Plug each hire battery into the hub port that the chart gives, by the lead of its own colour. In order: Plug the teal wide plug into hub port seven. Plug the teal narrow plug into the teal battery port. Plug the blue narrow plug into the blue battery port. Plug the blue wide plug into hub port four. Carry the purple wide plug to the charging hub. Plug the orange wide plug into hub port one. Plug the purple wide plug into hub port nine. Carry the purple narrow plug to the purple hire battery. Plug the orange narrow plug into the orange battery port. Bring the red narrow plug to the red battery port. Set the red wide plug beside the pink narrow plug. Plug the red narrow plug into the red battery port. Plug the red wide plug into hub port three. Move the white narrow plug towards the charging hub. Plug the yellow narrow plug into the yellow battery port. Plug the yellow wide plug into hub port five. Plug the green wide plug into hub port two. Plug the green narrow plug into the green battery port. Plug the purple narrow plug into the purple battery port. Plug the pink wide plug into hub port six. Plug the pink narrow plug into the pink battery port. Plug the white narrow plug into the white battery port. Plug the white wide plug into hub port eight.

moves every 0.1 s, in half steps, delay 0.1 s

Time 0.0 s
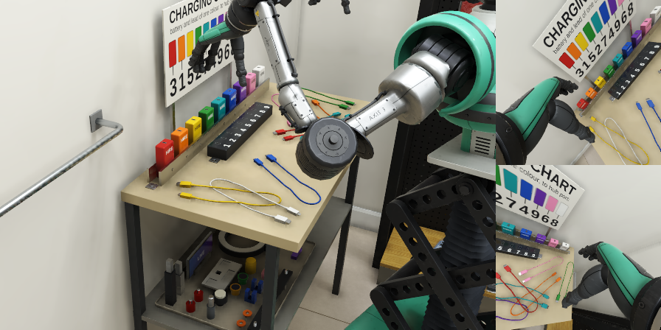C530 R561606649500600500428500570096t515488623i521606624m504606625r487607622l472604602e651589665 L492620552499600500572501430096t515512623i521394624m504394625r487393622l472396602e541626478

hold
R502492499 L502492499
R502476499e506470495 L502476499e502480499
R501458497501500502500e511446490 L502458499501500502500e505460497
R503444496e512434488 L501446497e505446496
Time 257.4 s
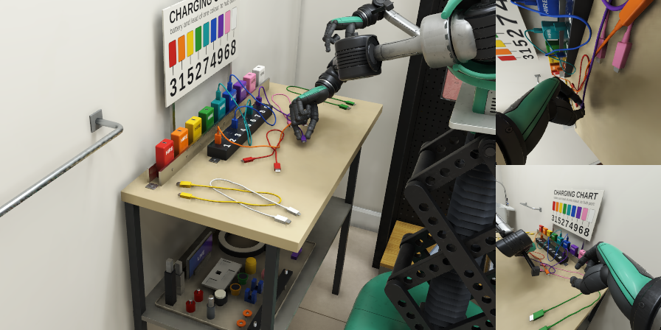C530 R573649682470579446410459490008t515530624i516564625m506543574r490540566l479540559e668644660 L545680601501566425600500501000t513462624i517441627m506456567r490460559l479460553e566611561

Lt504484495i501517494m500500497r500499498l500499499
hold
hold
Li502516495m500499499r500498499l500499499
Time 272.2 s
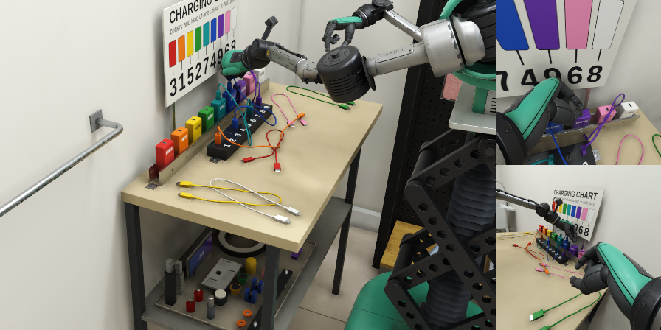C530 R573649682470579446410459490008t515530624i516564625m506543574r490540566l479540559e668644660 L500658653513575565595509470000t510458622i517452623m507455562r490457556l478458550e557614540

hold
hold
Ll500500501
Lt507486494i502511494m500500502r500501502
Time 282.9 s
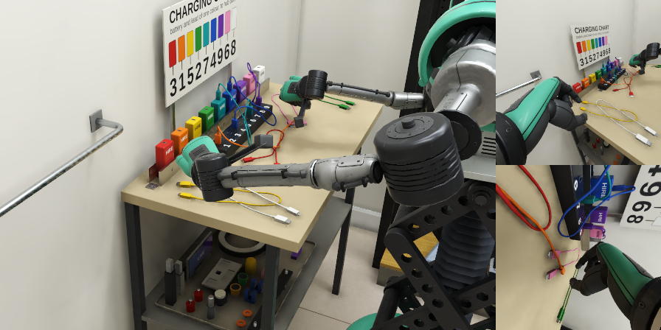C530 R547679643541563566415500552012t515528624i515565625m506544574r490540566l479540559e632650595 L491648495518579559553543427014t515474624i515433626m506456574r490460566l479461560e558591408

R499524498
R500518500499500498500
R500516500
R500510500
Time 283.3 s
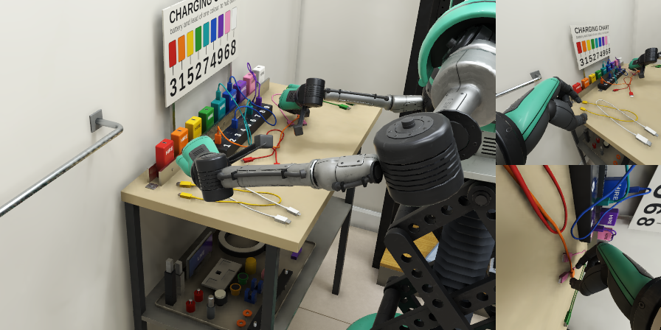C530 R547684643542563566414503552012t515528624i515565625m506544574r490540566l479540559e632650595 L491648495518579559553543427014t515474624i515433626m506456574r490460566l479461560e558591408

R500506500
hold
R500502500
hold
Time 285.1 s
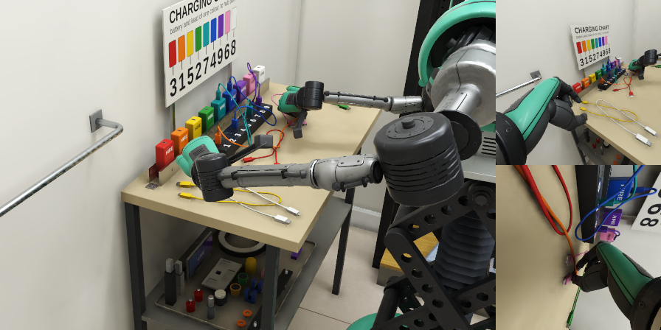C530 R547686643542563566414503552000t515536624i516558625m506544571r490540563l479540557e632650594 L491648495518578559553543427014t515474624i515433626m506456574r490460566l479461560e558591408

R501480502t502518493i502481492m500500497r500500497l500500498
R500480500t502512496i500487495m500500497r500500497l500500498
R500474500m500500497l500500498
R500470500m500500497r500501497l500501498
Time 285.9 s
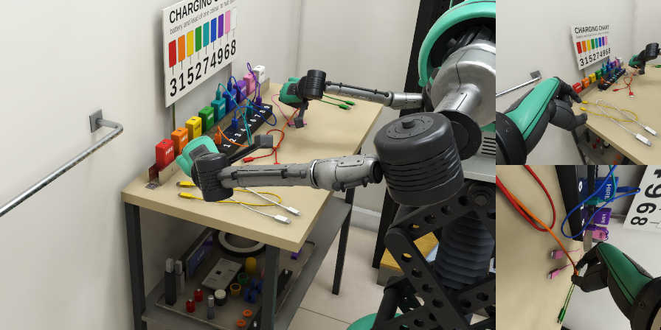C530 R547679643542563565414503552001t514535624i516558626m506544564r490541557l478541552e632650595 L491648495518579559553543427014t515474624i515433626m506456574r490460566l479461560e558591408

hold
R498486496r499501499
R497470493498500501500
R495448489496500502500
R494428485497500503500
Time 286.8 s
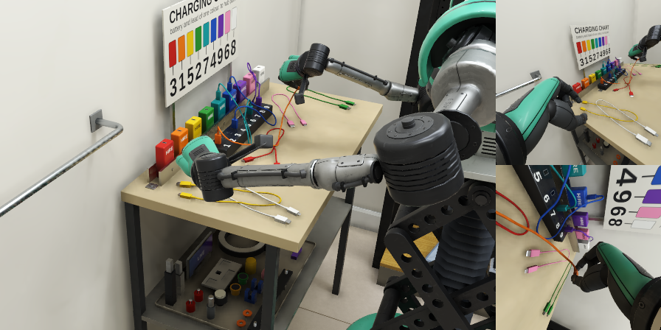C530 R545660638540566563414502551001t514535624i516558626m506545563r490542556l478542551e627649595 L491648495518579559553543427014t515474624i515433626m506456574r490460566l479461560e558591408

R472462440486500508500
R465478426485502511500
R462490418483502512500
R459492417481500513500
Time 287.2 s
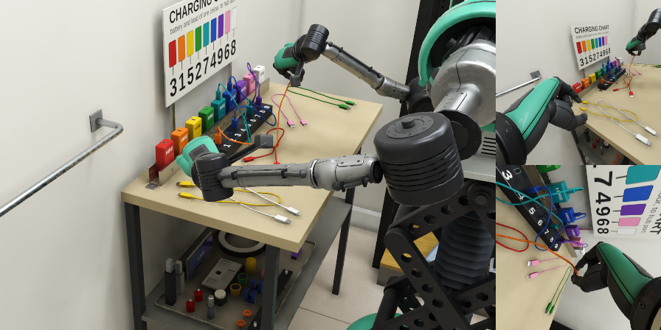C530 R539651626536574557414502552001t514535624i516558626m506545563r490543556l478542551e618648590 L491648495518579559553543427014t515474624i515433626m506456574r490460566l479461560e558591408

R460492419481500513500e466494463
R462492418481500513500e467492469
R462494418481500513500e469490483
R460494419480498513500e469486494
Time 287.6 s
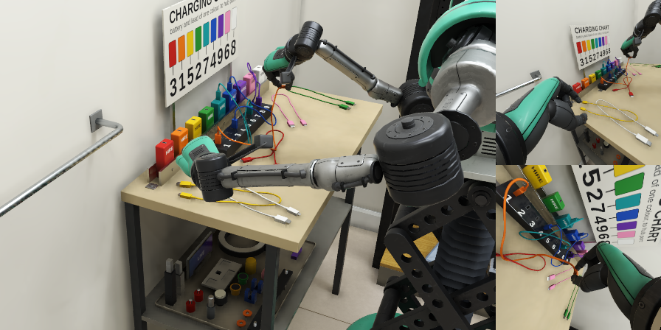C530 R530650608529584546414501552001t514535624i516558626m506545563r490543556l478542551e611647582 L491648495518579559553543427014t515474624i515433626m506456574r490460566l479461560e558591408

R456492430478498514500t502515495i502486495e467482506
R451492443476500515500e468478512
R445494461473500518500t502518494i503483493e469478518
R439492475469498520500t503520493i504481492e473478523
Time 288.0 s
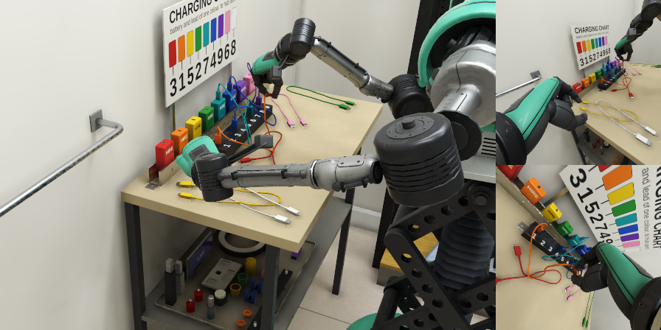C530 R521649594520591535414500551001t514535624i516558626m506545563r490543556l478542551e604644582 L491648495518579559553543427014t515474624i515433626m506456574r490460566l479461560e558591408

R437492482468498521500t503522492i504478491e475478528
R434492485466498522500t504525490i504476489e478476529
R434494485467498523500t505527489i502473487e482476530
R434492485468500523500e484476529
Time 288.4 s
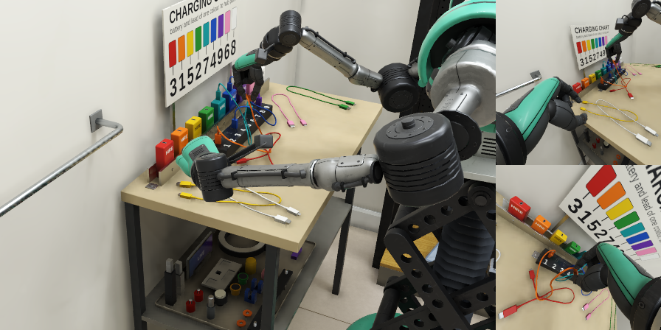C530 R508648587507599514414499550000t513536624i518558626m506545563r490543556l478542551e598639587 L491648495518579559553543427014t515474624i515433626m506456574r490460566l479461560e558591408

R434492485468498523500e484476529
R434494485467498523500e487478530
R434496485467498523500e486476528
R434496485467498523500e487476525
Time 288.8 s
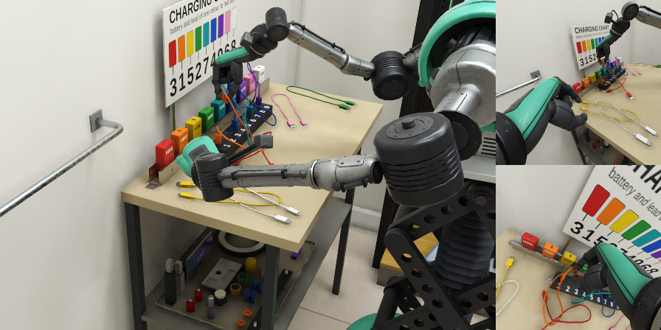C530 R492647582490599488413497550000t512537624i517558626m506545563r490543556l478542551e594633593 L491648495518579559553543427014t515474624i515433626m506456574r490460566l479461560e558591408

R435496487468498523500t507526488e486474522
R435496487468496521500e484472518
R437498486468496521500e483472516
R442504488470498522500e485480505
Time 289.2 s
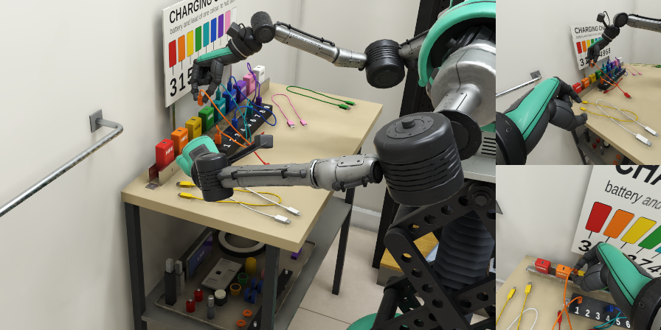C530 R477646578476591466413496549000t513537624i517558626m506545563r490543556l478542551e591627597 L491648495518579559553543427014t515474624i515433626m506456574r490460566l479461560e558591408

R456518493477500517500e492496492
R472530495484500514500t508526489i504474488
R487544499491500509500
R496546502493500505500t507524491i503477490l500500499
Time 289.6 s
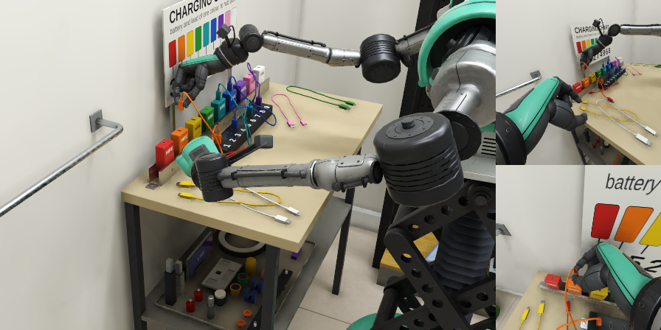C530 R467649575467580450413494549000t513536624i517558626m506545563r490543556l478542551e588625597 L491648495518579559553543427014t515474624i515433626m506456574r490460566l479461560e558591408

R501540502t505516495i503484494m500500499
R501524502499500503500t503512496i501487495
R500510500
Rt502513496
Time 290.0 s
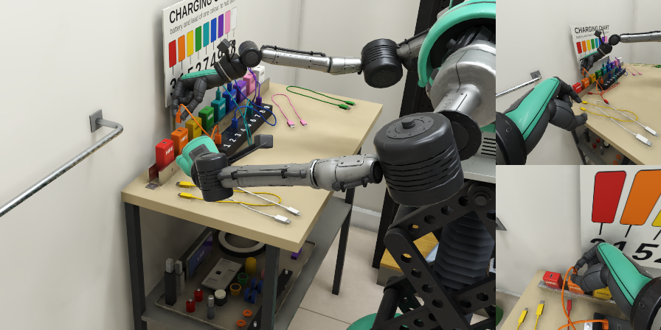C530 R466657575465578448413494549001t516536624i517558626m506545562r490543556l478542551e589627595 L491648495518579559553543427014t515474624i515433626m506456574r490460566l479461560e558591408

R502500499
hold
hold
hold
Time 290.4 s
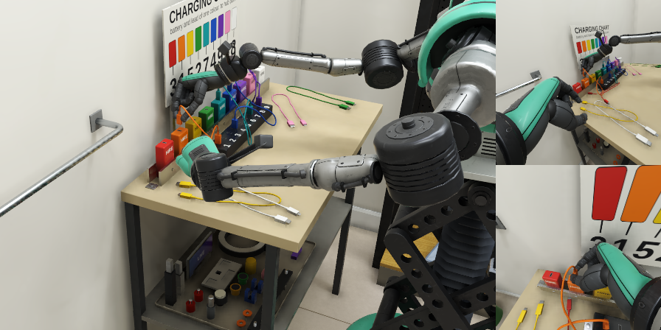C530 R467657575465578448413493549001t517535625i516558626m506545562r490543556l478542550e590628595 L491648495518578559553543427014t515474624i515433626m506456574r490460566l479461560e558591408

hold
R500510500501490506500t500514496
R501518502502484510500
R502518504501488508500t500515495i502486495m500500501
R501510502t501514495i502487495
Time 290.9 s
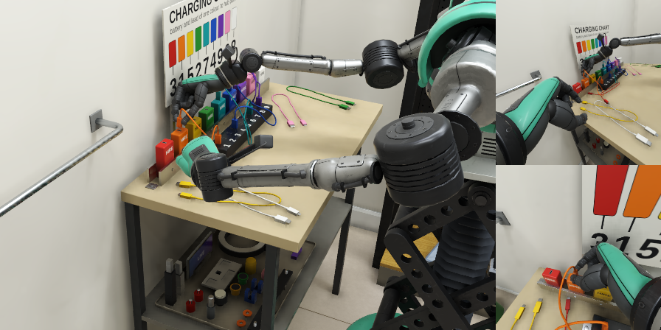C530 R467660575465577446410489543001t515535625i516558626m506545562r490543556l478542550e590628596 L491648495518578559553543427014t515474624i515433626m506456574r490460566l479461560e558591408

R499508498500496500500
R499510498500494500500i502487496
R500512500500494500500t501515495i502486495
R502514504502494499500t501517494i503483494
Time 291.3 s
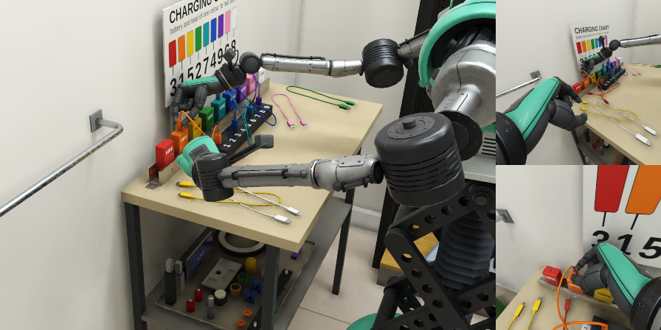C530 R467661575466576445409488539001t516536624i516558626m506545563r490543556l478542550e590627596 L491648495518578559553543427014t515474624i515433626m506456574r490460566l479461560e558591408

R502516504t501520493i504480492
R501516502501498497500t501522491i504478491
Rt500525490i503476489
Rt500528488i502474487
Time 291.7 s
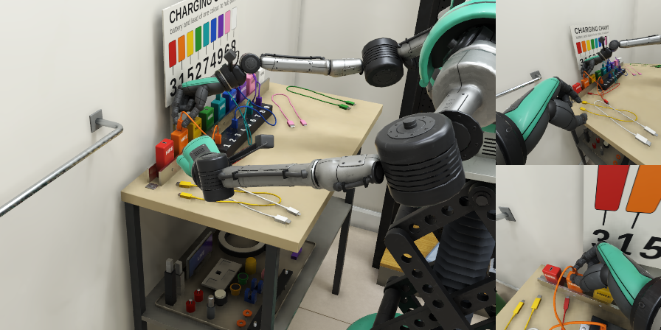C530 R467661575467576444408487537001t517536624i518558626m506545563r490543556l478542550e589627596 L491648495518579559553543427014t515474624i515433626m506456574r490460566l479461560e558591408

R500514500
Ri504474488
hold
hold
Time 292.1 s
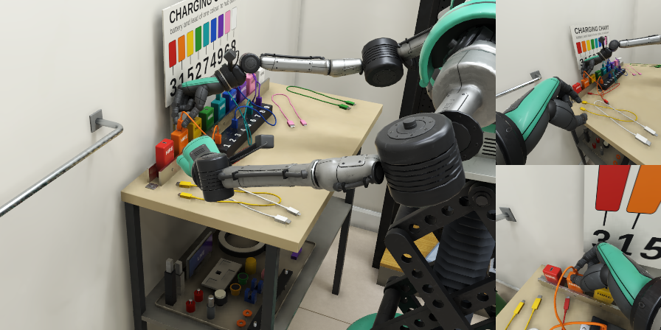C530 R467661575467576444408487537000t516536624i516557625m506545563r490543556l478542550e589627596 L491648495518578559553543427014t515474624i515433626m506456574r490460566l479461560e558591408

R497510503499502498500
R493508505499504498500
R495510502501502497500
R496514502501498497500
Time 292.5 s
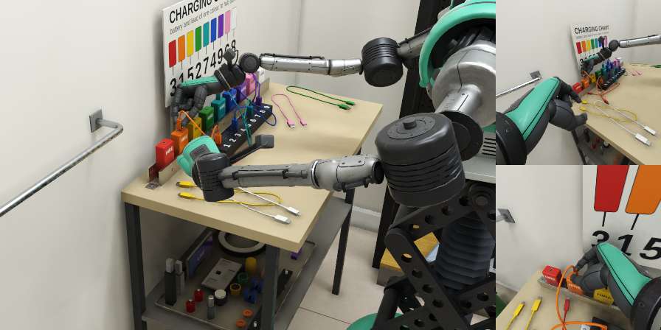C530 R466661575466576444408488538000t516536624i516557625m506545563r490543556l478542550e589627596 L491648495518578559553543427014t515474624i515433626m506456574r490460566l479461560e558591408

R498518505501496497500
R499518507
R500520504502498499500
R500520500
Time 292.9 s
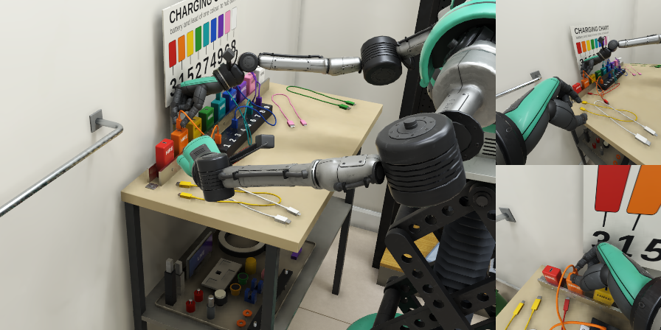C530 R466661575468576444408488536000t517535625i516557625m506545563r490543556l478542550e588626595 L491648495518578559553543427014t515474624i515433626m506456574r490460566l479461560e558591408

R501522502t499528488
R501522506
R501522506
R498510501
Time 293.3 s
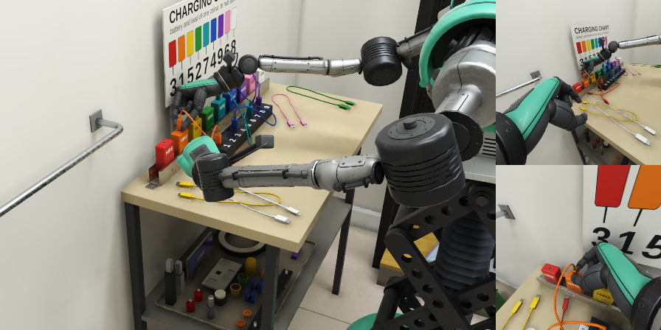C530 R466663575468576444407487535000t515535624i516557625m506545563r490543556l478542550e588626595 L491648495518578559553543427014t515474624i515433626m506456574r490460566l479461560e558591408

hold
hold
hold
hold
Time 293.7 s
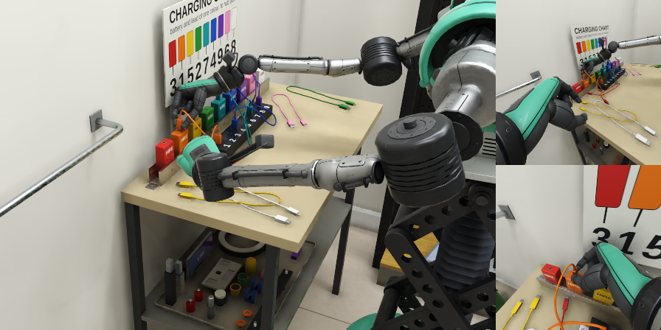C530 R466663575468576444407487536000t515536624i516557625m506545563r490543556l478542550e588626595 L491648495518578559553543427014t515474624i515433626m506456574r490460566l479461560e558591408

hold
R504500498501506497500
R505490498501512497500
R504484498499510498500
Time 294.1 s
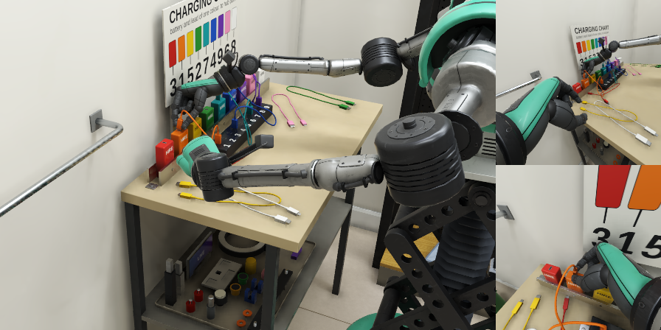C530 R467663575467577445408488538000t512536624i516557626m506545563r490543556l478542550e589626595 L491648495518578559553543427014t515474624i515433626m506456574r490460566l479461560e558591408

R502484499500506500500t504520492i503481492m500500499
R504490498t506512496i502488495r500500499
R505498498t508512497i502488496 L502500499
R504502498
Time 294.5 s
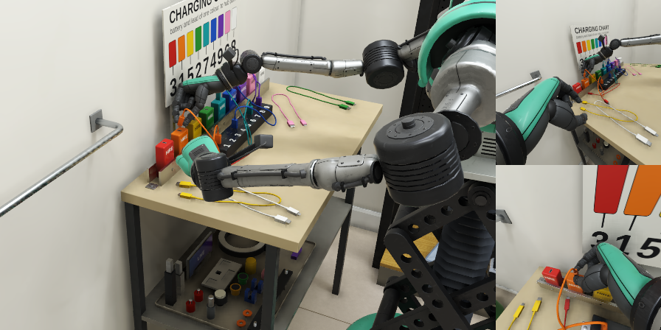C530 R467660575465577446410488542000t510536624i516557625m506545562r490543556l478542550e590628596 L491648495518578559553543427014t515474624i515433626m506456574r490460566l479461560e558591408

R500504500t506514496i502488496
R500506500500496500500
R499508498498494501500
R500508500498494501500
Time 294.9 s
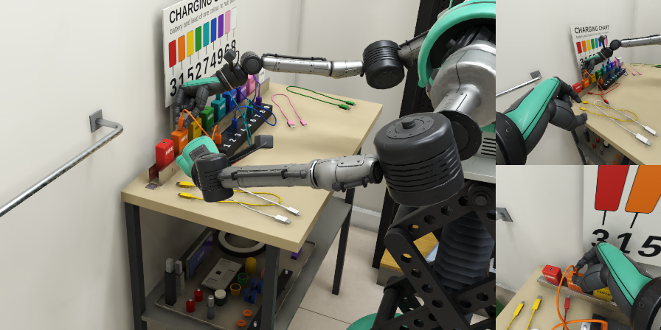C530 R467661575466577446409488540001t513535624i516558626m506545562r490543555l478542550e591628596 L491648495518579559553543427014t515474624i515433626m506456574r490460566l479461560e559591408

R500508504500494500500
R501506502
R502506499500498500500
Rt502515495i502486495m500500501
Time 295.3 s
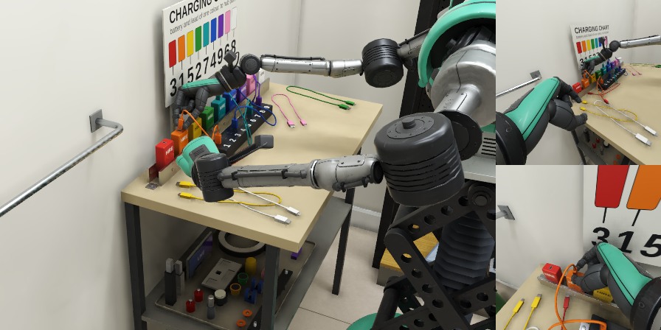C530 R467662575468577444408488537001t514535624i516558626m506545562r490543555l478542550e590627596 L491648495518579559553543427014t515474624i515433626m506456574r490460566l479461560e559591408

Rt503518494i503484494
Rt503521492i503481492
Rt504523491i504478491
Rt504525489i504476489
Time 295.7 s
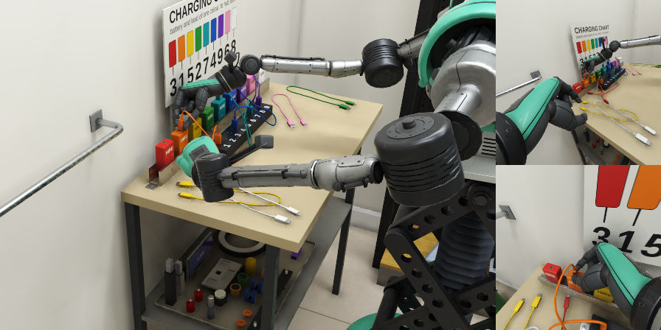C530 R467662575468576444408488537000t514536624i516558626m506545563r490543555l478542550e590627596 L491648495518579559553543427014t515474624i515433626m506456574r490460566l479461560e559591408

Rt504527488i505474488
hold
hold
R499500503499502498500
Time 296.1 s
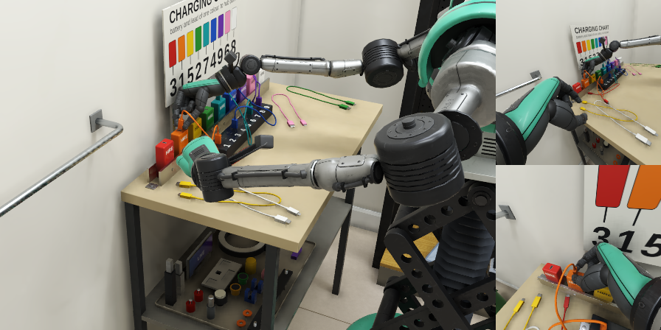C530 R467663575468576444408488537000t514537624i516558626m506545563r490543555l478542550e590627596 L491648495518578559553543427014t515474624i515433626m506456574r490460566l479461560e559591408

R497498503499504498500
R496500502500502500500
R497504499501498502500t505519493i503480492m500500499
R498506501500496500500t504512496i501487495
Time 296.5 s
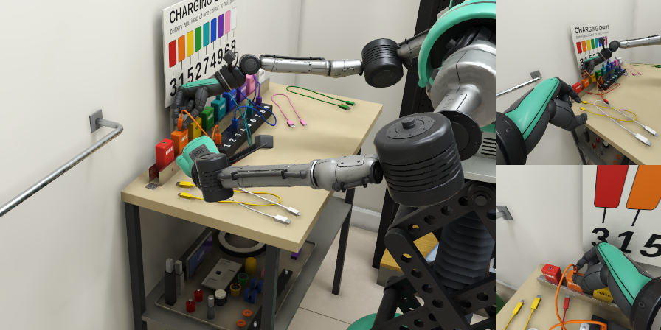C530 R467662575467576444408488538000t513537624i517558626m506545563r490543555l478542550e590627596 L491648495518578559553543427014t515474624i515433626m506456574r490460566l479461560e559591408

R500508504t504514496i501486495
R501508502502498499500t504517494i502483493
R503510497502498499500t503519493i504480492
R502508499t502522491i504477490
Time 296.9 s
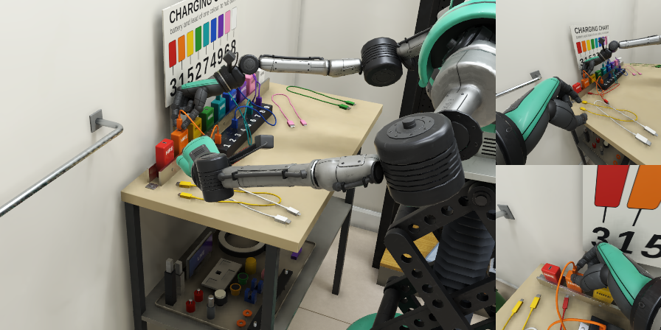C530 R467663575468577444407488536000t516536624i516559626m506545562r490543555l478542550e589626596 L491648495518579559553543427014t515474624i515433626m506456574r490460566l479461560e559591408

R502508504t501524490i503475489
R502506504t502527488i502473487m500500501
R500506500
hold
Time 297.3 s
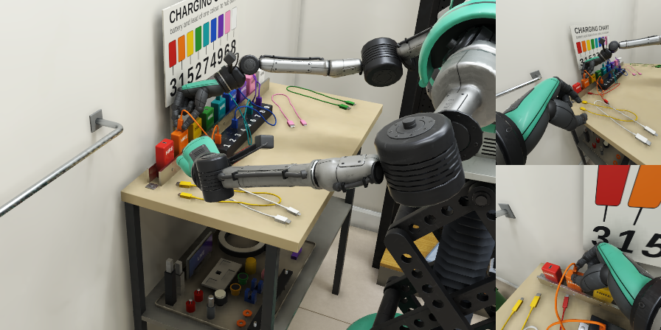C530 R467663575468577444407488535000t515537624i517558626m506545562r490543555l478542550e589627596 L491648495518578559553543427014t515474624i515433626m506456574r490460566l479461560e559591408

hold
hold
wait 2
R501504502
R501498502e501496508
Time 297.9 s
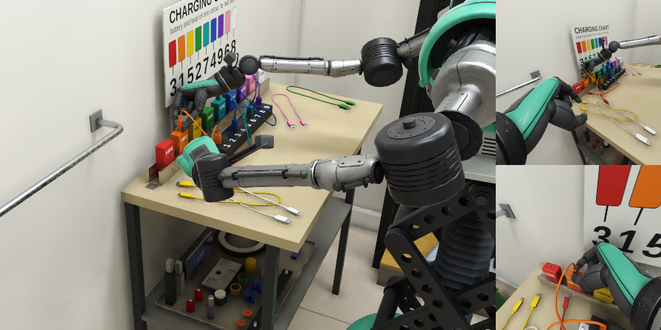C530 R467663575468577444407488535000t515537624i517558626m506545563r490543555l478542550e589626595 L491648495518578559553543427014t515474624i515433626m506456574r490460566l479461560e559591408

R502482499499508498500
R504468498500514500500
R504472498t504519493i502480492m500500499
R502488499500504500500t506512496i501487495
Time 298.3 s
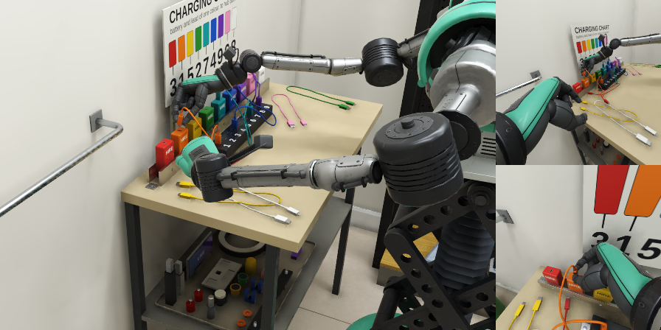C530 R467659575465577446410488541000t512537624i517558626m506545563r490543555l478542550e590627597 L491648495518578559553543427014t515474624i515433626m506456574r490460566l479461560e558591408

hold
R500500500
Rt503513496i502487496
hold
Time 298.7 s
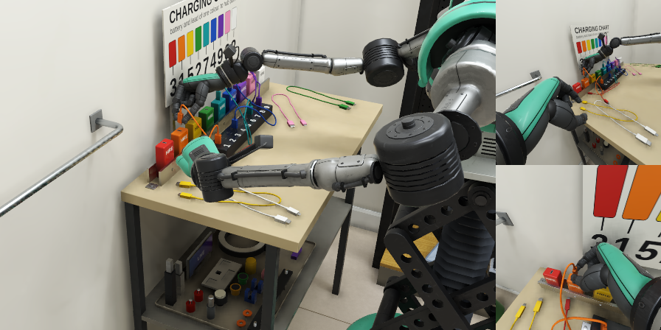C530 R467659575465577446410488542001t516536624i516558626m507545562r490543555l478542550e591627597 L491648495518578559553543427014t515474624i515433626m506456574r490460566l479461560e559591408

hold
R500510500492506501500
R499522498485512500500
R499524498
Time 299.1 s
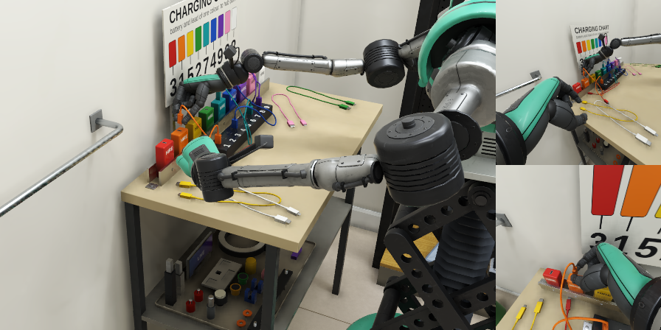C530 R467660575463574444411490545001t516536624i516558626m507545562r490543555l478542550e591628597 L491648495518579559553543427014t515474624i515433626m506456574r490460566l479461560e559591408

R498514501496502500500t501513495m500500501
R500508500498498501500
R499508498500496500500
R501510502500494500500
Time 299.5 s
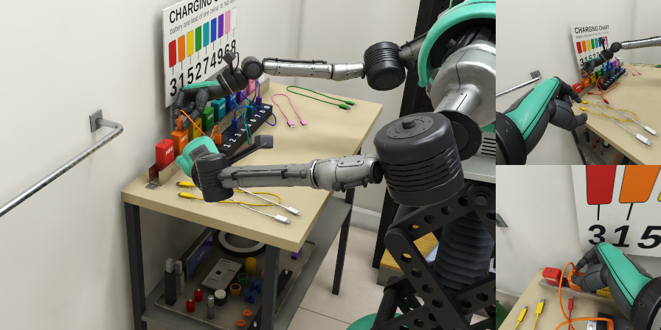C530 R467663575462572442412491546001t515536624i516559626m507545563r490543555l478542550e591629595 L491648495518579559553543427014t515474624i515433626m506456574r490460566l479461560e559591408

R502510504500494500500t501514496i502485495
R501512502500496500500t501516495i503482493
R502512499t501519493i504479491
R501512497501498497500t500521492i504477490
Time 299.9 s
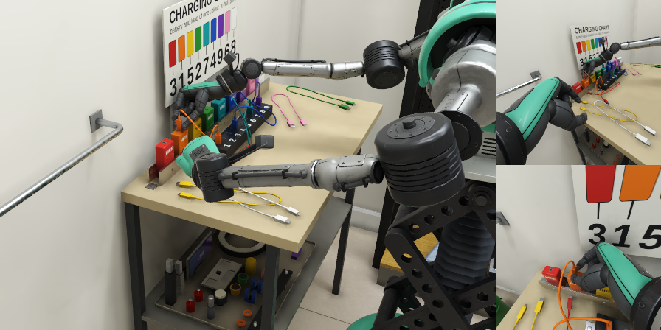C530 R467663575464572441410491543000t516536624i516559626m507545563r490543555l478542550e590628596 L491648495518579559553543427014t515474624i515433626m506456574r490460566l479461560e559591408

Rt501524490i505475488
Rt502526489i503473487
hold
hold
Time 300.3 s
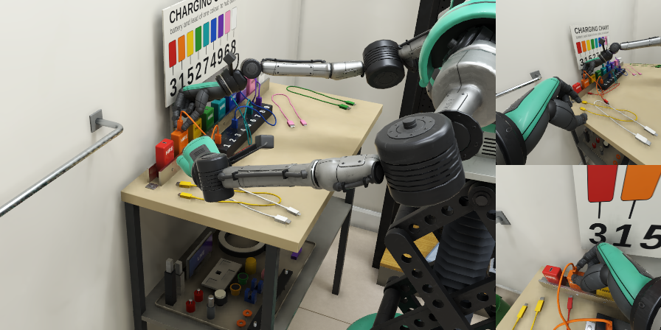C530 R467664575464572441410491543000t514536624i516558625m507545563r490543555l478542550e590628596 L491648495518578559553543427014t515474624i515433626m506456574r490460566l479461560e559591408

hold
R503504501
R503498501
R502486499500506500500
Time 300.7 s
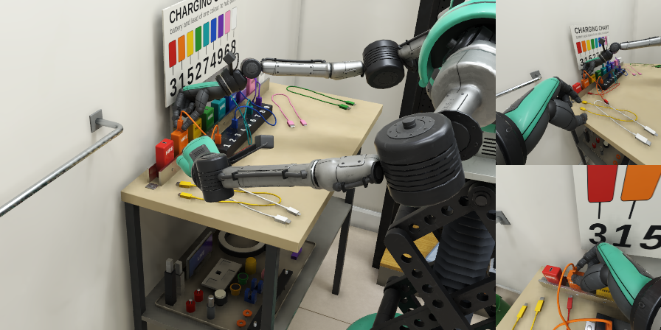C530 R467663575465572441410491543000t514536624i516558625m507545563r490543555l478542550e590628596 L491648495518578559553543427014t515474624i515433626m506456574r490460566l479461560e559591408

R502476499500510500500
R502478499500508500500t504524490i504476489
Rt503517494i503483494m500500499
Rt503513496i501487496
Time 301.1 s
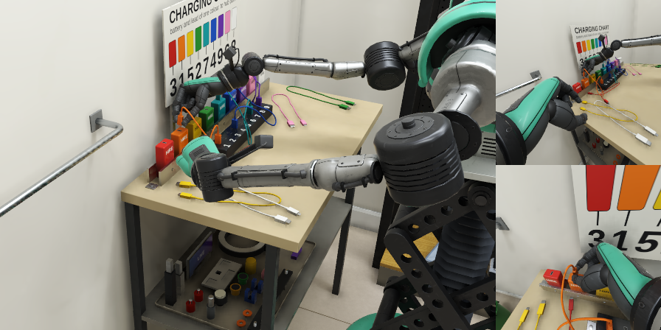C530 R467660575462572443412491547000t513536624i517558626m507545563r490543555l478542550e591629596 L491648495518578559553543427014t515474624i515433626m506456574r490460566l479461560e558591408

Rt505512496
Ri502487495
Rt504513496m500500501
hold
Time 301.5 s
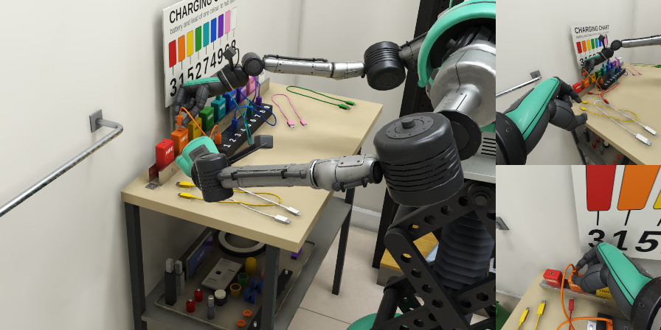C530 R467660575462572443412491547001t514536624i516558626m507545562r490543555l478542550e591629596 L491648495518579559553543427014t515474624i515433626m506456574r490460566l479461560e559591408

hold
R500506500494504501500
R498512501487508501500
R500514500489506500500
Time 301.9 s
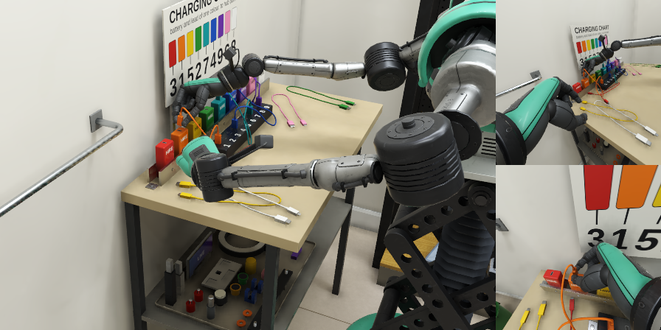C530 R467661575461571441413493549001t514535624i516558626m507545563r490543555l478542550e592629596 L491648495518579559553543427014t515474624i515433626m506456574r490460566l479461560e559591408

R502508499
R503504501
hold
R501500502
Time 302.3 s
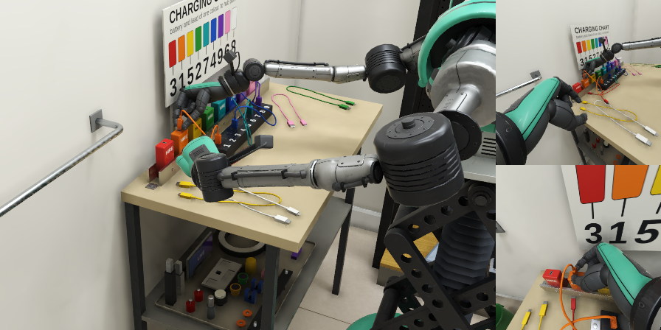C530 R467663575460569440414494551001t514535624i516558626m507545563r490543555l478542550e592630595 L491648495518578559553543427014t515474624i515433626m506456574r490460566l479461560e559591408

R499500503
R496500502
hold
R497500499
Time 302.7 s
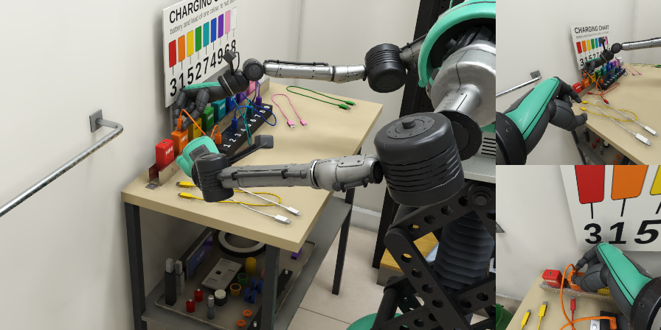C530 R467663575460569440414494551001t514535624i516558626m507545563r490543555l478542550e592630595 L491648495518579559553543427014t515474624i515433626m506456574r490460566l479461560e559591408

R497500499500498500500
R498500496
R500500496
R503500497
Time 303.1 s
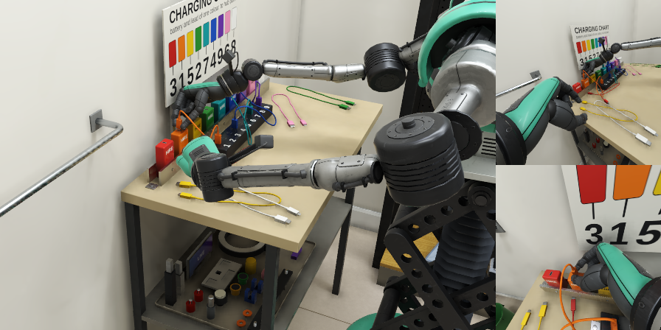C530 R466663575460569439414494550001t514535624i516558626m507545563r490543555l478542550e591629595 L491648495518579559553543427014t515474624i515433626m506456574r490460566l479461560e559591408

R504502498
R504502500
hold
R500504500500498500500
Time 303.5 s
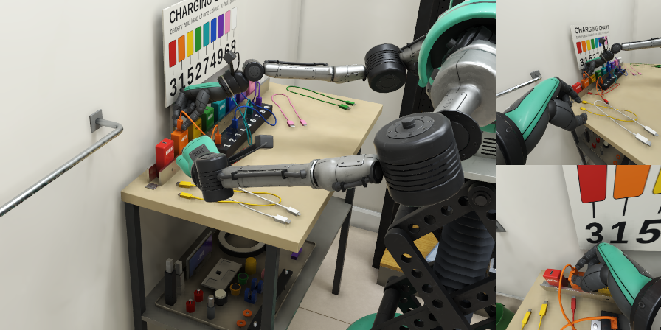C530 R467663574460569439414494550001t514536624i516558626m507545563r490543555l478542550e592630595 L491648495518579559553543427014t515474624i515433626m506456574r490460566l479461560e558591408

R498506501500496500500
R499508503500494500500t504515495i501486495
R500510504t504518494i502484494
R501510502499496498500t504520493i503481493
